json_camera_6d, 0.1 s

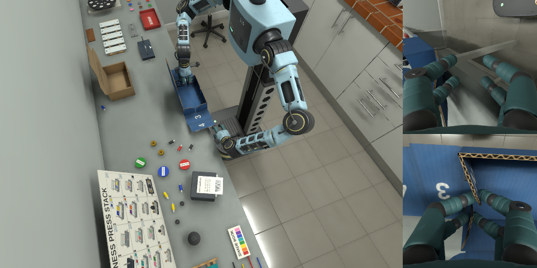R -101 -314 1259, -5 48 88, 37 82 -43, 0, tips 18 5 125, 19 18 129, -19 6 126, -19 -7 125. L 88 -16 1153, -25 -38 89, 21 87 44, 35, tips 18 26 131, 19 -25 131, -19 -24 131, -19 25 131. Base. Camera 1883, -2 -45 -89
{"right": {"position": [-0.101, -0.314, 1.259], "rotation": [0.926, -0.307, 0.221, 0.374, 0.824, -0.425], "gripper": 0.000, "thumb": [0.018, 0.005, 0.125], "index": [0.019, 0.018, 0.129], "middle": [-0.019, 0.006, 0.126], "ring": [-0.019, -0.007, 0.125]}, "left": {"position": [0.088, -0.016, 1.153], "rotation": [0.944, -0.300, 0.137, 0.215, 0.874, 0.435], "gripper": 0.035, "thumb": [0.018, 0.026, 0.131], "index": [0.019, -0.025, 0.131], "middle": [-0.019, -0.024, 0.131], "ring": [-0.019, 0.025, 0.131]}, "base": [0.000, 0.000, 0.000]}

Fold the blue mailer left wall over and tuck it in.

{"right": {"position": [-0.101, -0.310, 1.263], "rotation": [0.927, -0.301, 0.226, 0.371, 0.828, -0.420], "gripper": 0.000, "thumb": [0.019, 0.021, 0.113], "index": [0.019, -0.005, 0.120], "middle": [-0.019, -0.007, 0.118], "ring": [-0.019, 0.007, 0.118]}, "left": {"position": [0.070, -0.048, 1.125], "rotation": [0.944, -0.300, 0.136, 0.212, 0.869, 0.448], "gripper": 0.035, "thumb": [0.018, 0.025, 0.131], "index": [0.019, -0.026, 0.131], "middle": [-0.019, -0.026, 0.132], "ring": [-0.019, 0.026, 0.131]}, "base": [0.000, 0.000, 0.000]}
